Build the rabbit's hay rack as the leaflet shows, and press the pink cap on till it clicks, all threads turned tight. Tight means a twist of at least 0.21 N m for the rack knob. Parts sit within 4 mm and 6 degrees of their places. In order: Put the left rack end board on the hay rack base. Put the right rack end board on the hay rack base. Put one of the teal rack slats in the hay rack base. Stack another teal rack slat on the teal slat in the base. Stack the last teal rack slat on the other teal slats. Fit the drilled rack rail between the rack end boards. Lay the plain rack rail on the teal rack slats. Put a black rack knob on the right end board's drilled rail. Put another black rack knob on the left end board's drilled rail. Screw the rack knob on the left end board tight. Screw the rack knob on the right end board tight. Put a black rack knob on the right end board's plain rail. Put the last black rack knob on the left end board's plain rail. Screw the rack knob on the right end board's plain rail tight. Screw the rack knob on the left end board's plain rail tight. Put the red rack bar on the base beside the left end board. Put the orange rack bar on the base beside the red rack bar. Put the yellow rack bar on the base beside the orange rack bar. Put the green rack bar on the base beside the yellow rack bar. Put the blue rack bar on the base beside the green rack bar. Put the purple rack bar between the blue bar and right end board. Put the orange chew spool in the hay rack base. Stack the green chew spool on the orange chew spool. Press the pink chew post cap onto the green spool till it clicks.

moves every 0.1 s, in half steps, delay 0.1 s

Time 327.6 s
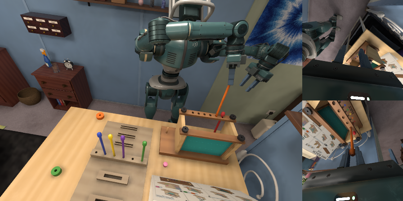C544 R599588374519591464548523585017e514545391 L642610400480598495522500403039e688581463

R498570483e495524486
R496572482
R496572482501500498500
R496572482503500500500
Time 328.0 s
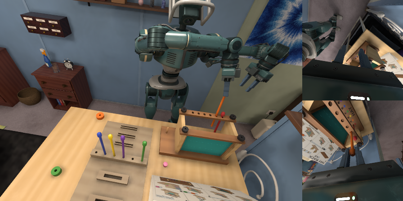C544 R598603371518592465548523585017e513551388 L642610400480598495522500403039e688582463

R496572482
R498566486
R499548489
R498532493
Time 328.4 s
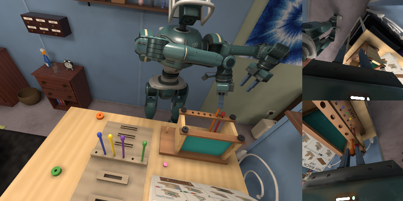C544 R598619367518592466548522585017e513559385 L642610400480598495522500403039e688582463

R500514497
R500504500
hold
hold
hold
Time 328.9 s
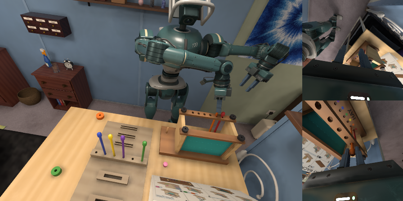C544 R597623366518592466548522585017e513561384 L642610400480598495522500403039e688582463

R500500497502500501500
R500504497
R501508498503502502500
R501510498
R500512497500500503500
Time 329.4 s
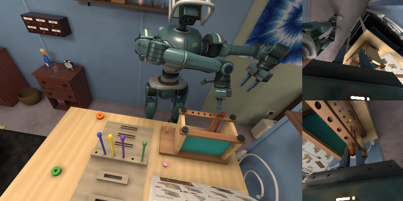C544 R597624366517593467548521585017e514562384 L642610400480598495522500403039e688582463

R500516497
R500516497
R500514497
hold
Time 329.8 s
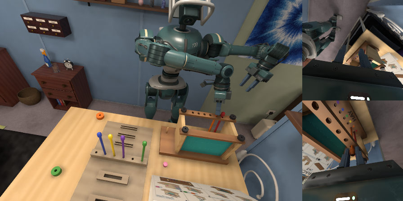C544 R597627365516593467548521585017e515563384 L642610400480598495522500403039e688582463

hold
R500500500
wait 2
R501502498
R500506497
R498508499
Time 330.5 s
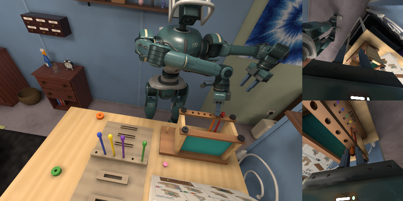C544 R597628365516593467548522585017e515564383 L642610400480598495522500403039e688582463

R498506499
R500504500
hold
hold
R500502500500500500510
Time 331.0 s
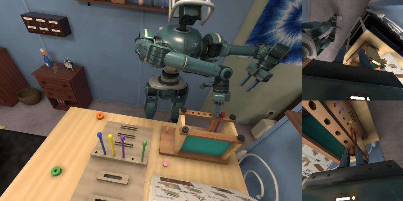C544 R597629364516593467548522585017e515564383 L642610400480598495522500403039e688582463

hold
hold
hold
R502498501
R502486504
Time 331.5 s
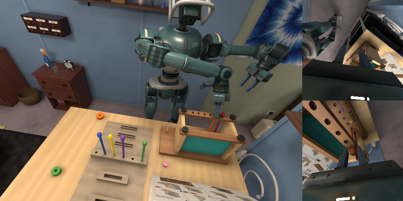C544 R597629364516593467548522585026e515564383 L642610400480598495522500403039e688582463

R502468507501502498500
R500454510501504498500
R491450508501510498500
R478456503502518497500
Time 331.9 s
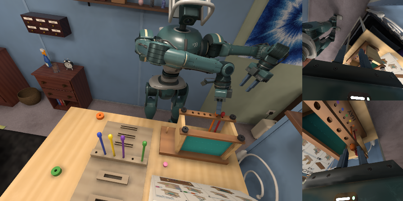C544 R597623366516593468550521584027e514561384 L642610400480598495522500403039e688582463

R457462494503526492500
R431466484505532491500
R410472478505536491500
R404482476505534494500e416484503
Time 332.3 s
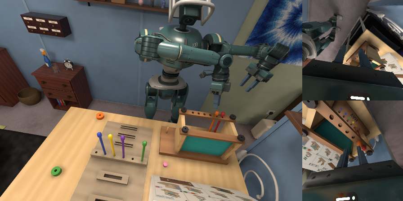C544 R588614364514593467565516574027e505556384 L642610400480598495522500403039e688582463

R401488473504532495500e415488507
R399492469504530495500e413496511
R399496469504528495500
R399498469504526495500
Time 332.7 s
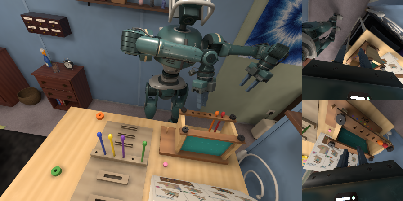C544 R566611359511594466582511556027e486554386 L642610400480598495522500403039e688582463

R399500469505526497500
R399500469505526497500
R401502471504524498500
R401504471504522498500e433512531
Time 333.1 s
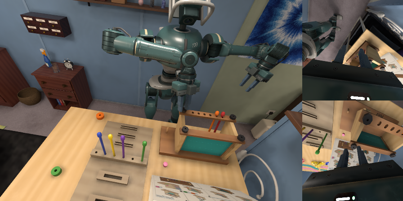C544 R547611353508594468591506540027e467557390 L642610400480598495522500403039e688582463

R399504469502524497500e436512533
R399504469502524497500e440516534
R401504471504522498500e447518532
R399504469503522500500e453518531
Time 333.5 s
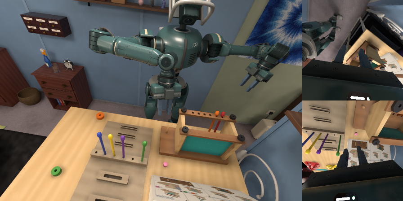C544 R522612345504595469598502521027e453560397 L642610400480598495522500403039e688582463

R399504469503522500500e457516532
R398506471504522498500
R401506471504520498500
R401506471503520500500
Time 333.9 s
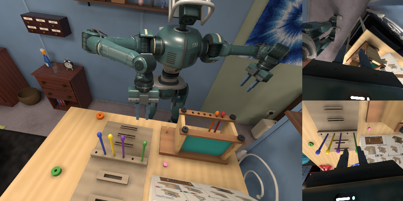C544 R499613339501596472600501505027e443565404 L642610400480598495522500403039e688582463

R404504473503520500500
R414504476503516500500
R432502480502512501500
R454502487500510500500
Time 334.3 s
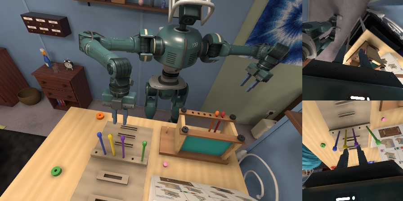C544 R478614332498597474600500490027e438568409 L642610400480598495522500403039e688582463

R478502493
hold
R500500500
hold
